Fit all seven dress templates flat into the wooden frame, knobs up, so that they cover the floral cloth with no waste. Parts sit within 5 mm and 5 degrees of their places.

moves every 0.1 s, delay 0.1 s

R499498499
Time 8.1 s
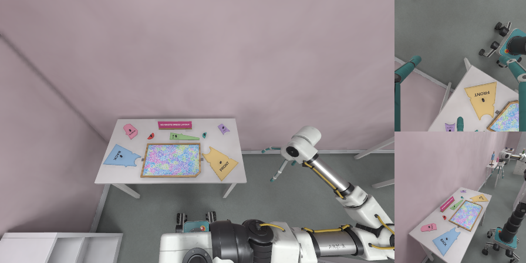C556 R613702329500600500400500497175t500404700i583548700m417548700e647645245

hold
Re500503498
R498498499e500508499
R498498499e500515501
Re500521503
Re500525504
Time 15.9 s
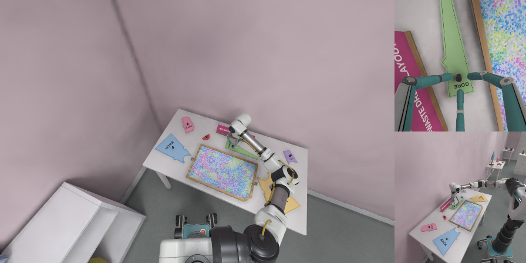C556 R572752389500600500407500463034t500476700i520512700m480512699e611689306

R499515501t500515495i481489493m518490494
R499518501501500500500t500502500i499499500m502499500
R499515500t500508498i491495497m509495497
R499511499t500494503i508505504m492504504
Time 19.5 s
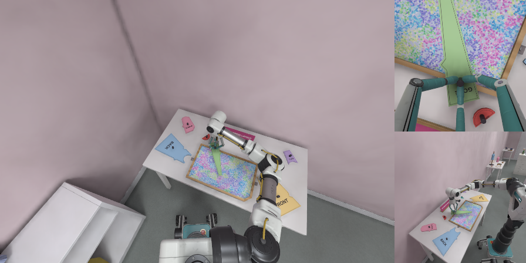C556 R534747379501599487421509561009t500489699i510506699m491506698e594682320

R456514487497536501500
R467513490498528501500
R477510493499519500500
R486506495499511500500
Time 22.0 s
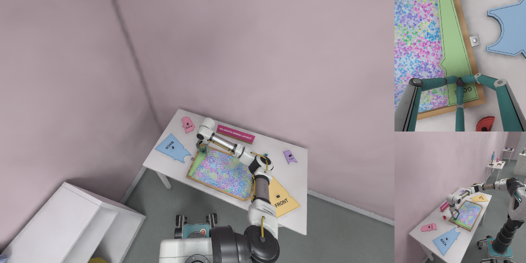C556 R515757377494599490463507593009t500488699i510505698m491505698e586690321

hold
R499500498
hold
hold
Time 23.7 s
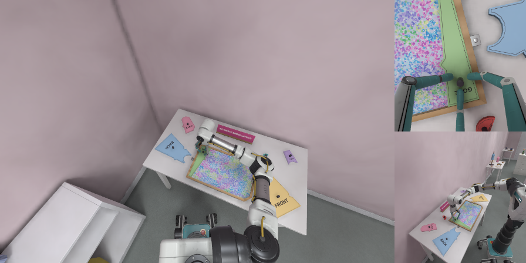C556 R515758376495600493463505593033t500477699i520512699m480511699e587691320

R500490499
R501484498m499500501
R507478495
R516474491500500499500e519487497
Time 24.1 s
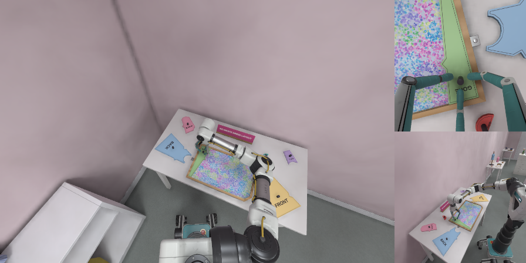C556 R515755376495600493463505593034t500477699i520512699m480512700e587690321

R530474484
R545476476501500499500
R559482468
R570488462501499499500
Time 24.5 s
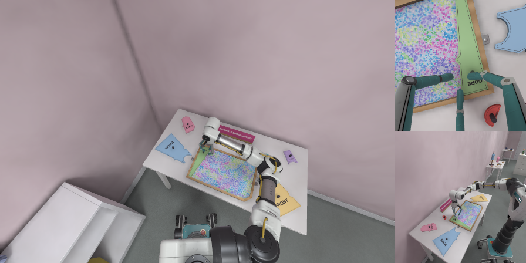C556 R525747372496600494463504593034t500477699i520512699m479511700e596686318

R576494457
R579497454501499499500
R579498452501499499500
R579498451501499499500e564478432
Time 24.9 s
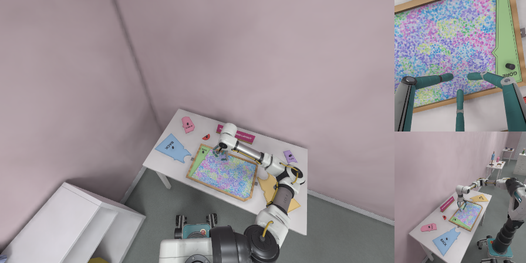C556 R548746359496600495462503593034t500477699i520512699m479511700e615684304

R578499449501499499500e560472427
R577499449501499499500e554467424
R576499447e548463420
R576498447501499498500e541457418
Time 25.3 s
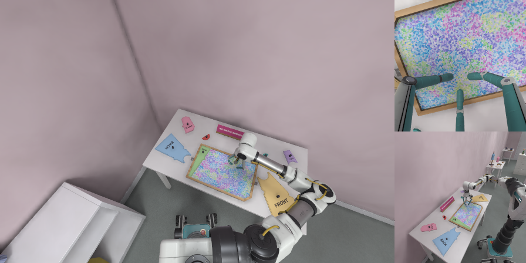C556 R571746345497600497461502592034t500477699i520512699m479511700e634677283

R575498446
R574498445501499498500
R573499444501499499500
R573499442501499499500
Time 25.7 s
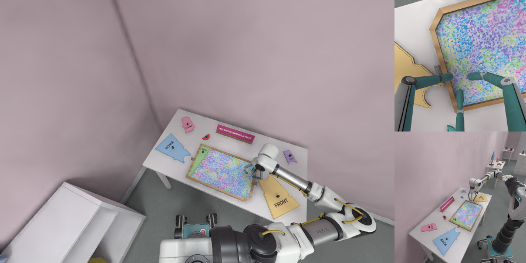C556 R594746329498600498461501592034t500477699i520512699m479511700e645663258

R572501442501499499500
R570504442501499499500
R565510445501499499500e490453437
R556514451501499499500
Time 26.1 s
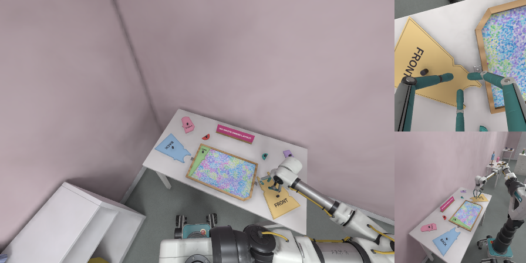C556 R616747312499600499460500591034t500477699i520512699m479511700e647645234

R545516460
R532514471
R520510481
hold
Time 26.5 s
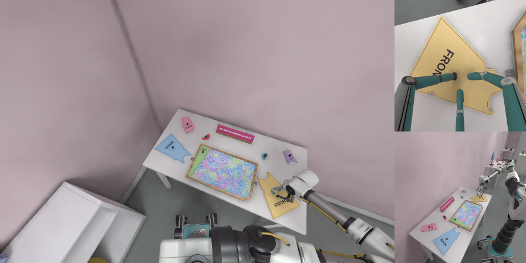C556 R630752300499600500459500591034t500477699i520512699m479511700e644635221

hold
hold
hold
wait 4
R498499500
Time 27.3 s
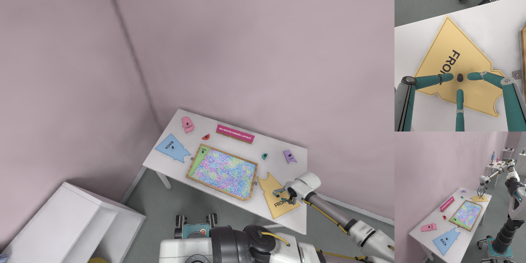C556 R632753299500600500459500591034t500477699i520512699m479511700e643634219

hold
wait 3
R500503499501500499500t500504501i496498501m504498500
R500508499
R500513499t500501500i499499500m503499499
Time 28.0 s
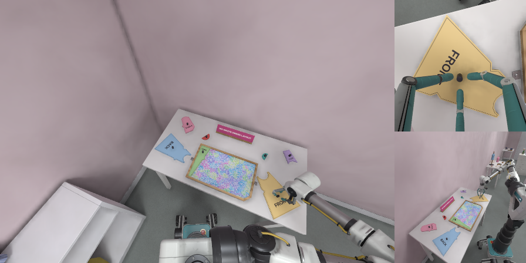C556 R632753299500600500459500591032t500478699i520511699m480511700e643634220

R500516499t500501500i499499500m501500500
R500514499
R500510499t500501500
R499505500
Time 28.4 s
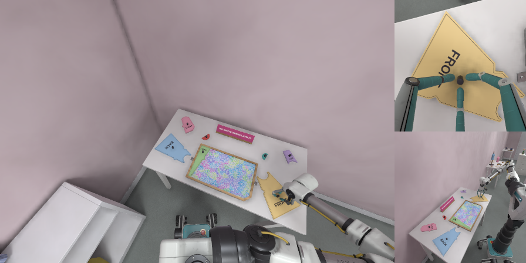C556 R632758299500600500459500591026t500481700i517510700m483510700e644635221

hold
hold
hold
hold
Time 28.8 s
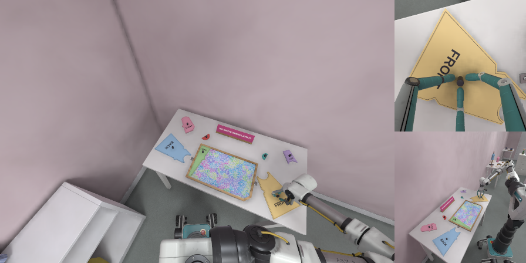C556 R632759299501600501459500591026t500481700i517509700m483510700e644636222

R499499499t500505500i495497500m505497500
hold
Rt500505500i495497500m505497500
Rt500503499i496498498m504498498
Rt500508497i490494496m510494496
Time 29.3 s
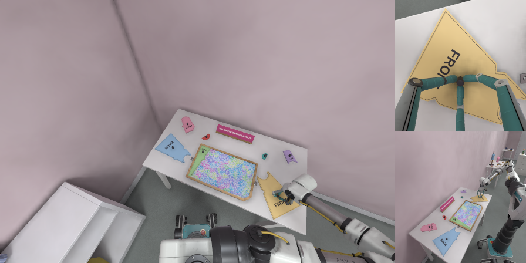C556 R632759299501600501459500591014t500486700i512507700m489507700e644636222

Rt500509497i488493495m511494496
R499497499t500510497i486492495m512493496
R499493499t500510497i485492494m512493495
R498486500
R497477501i486491494m513493495
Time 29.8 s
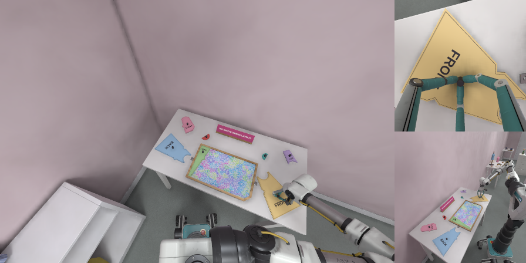C556 R632759299501600501459500591010t500489699i510506699m491505699e644636222

R492466505500502500500
R484455512500504500500t500511496i484490493m515492494e498498494
R472448522500507500500t500513495i482489492m517491492e502508501
R458445532500509500500t500514495i480488491m518489492e506517515
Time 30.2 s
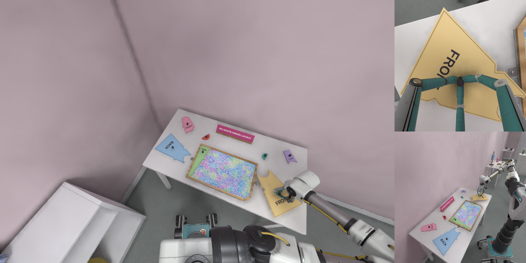C556 R630749301501600501461500592010t500489699i510506699m491505699e643634220

R445448542500512500500t500514495
R434455548500515500500
R426465550500517500500
R422476549500518500500
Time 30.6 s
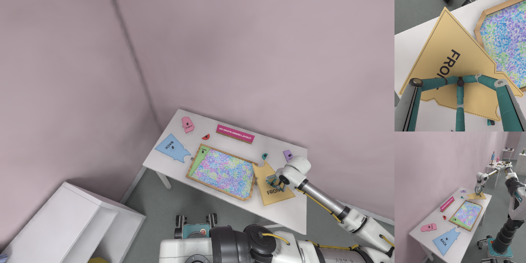C556 R614734314501600501473500596009t500489698i510506699m491505699e646641227

R419485546501518500500
R417492542501519500500m519490491
R415496539502519500500
R413500535502519501500e471551586
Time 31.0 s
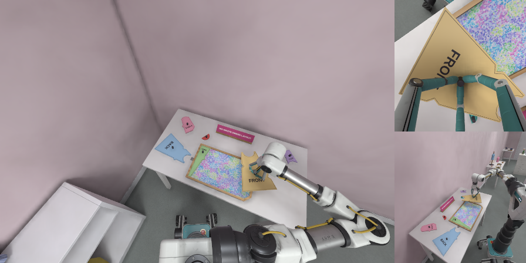C556 R590730328501600500492500600009t500489698i510506699m491505699e646658252

R411507531502518500500e464547583
R409516527502518500500
R409527523502518500500
R409538519503518500500
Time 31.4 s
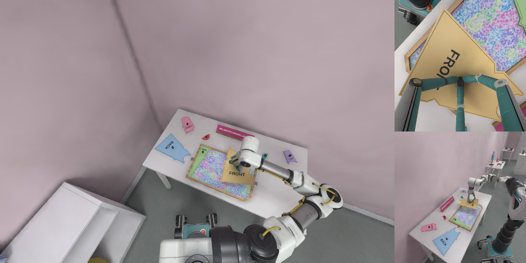C556 R564733338502600502511498599009t500489698i510506699m491506699e636674279

R414544514503517500500
R423544510504515500500
R438536506503512500500
R455527503503508500500
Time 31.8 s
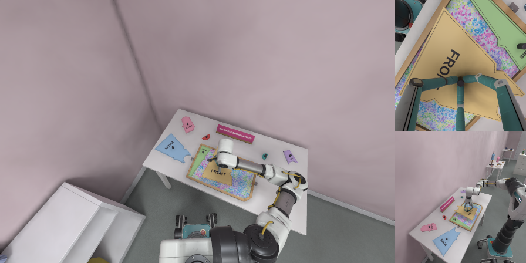C556 R539746343503600504528496596009t500489698i510506699m491506699e619689298

R471516501502505500500
hold
R493502499
hold
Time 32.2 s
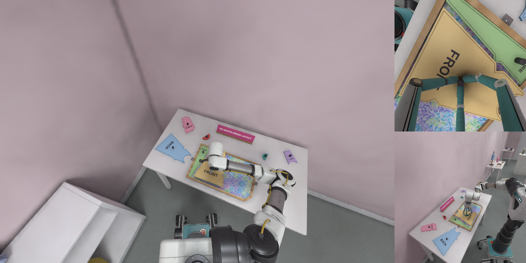C556 R530752344503600505534494594009t500489698i510506699m491506699e610696303

R498499499501500501500
R499498499
hold
hold
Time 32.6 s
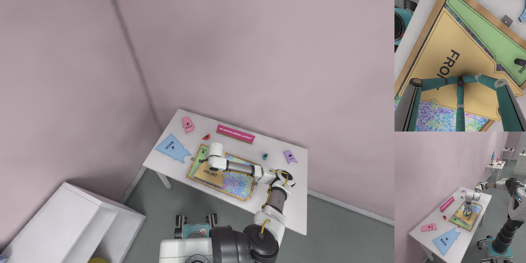C556 R530753344502600506534494594009t500489698i510506699m491506699e610696303

R499497498503501499500
R499498497506502498500
R499502496
R500506497504501498500
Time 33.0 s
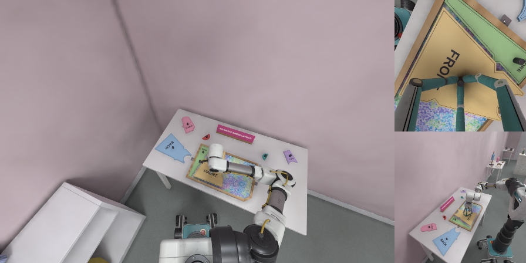C556 R530752344503600509535490593009t500489698i510506699m491506699e610697303

R500508498502500499500
R499507498
R497504497
R496502495
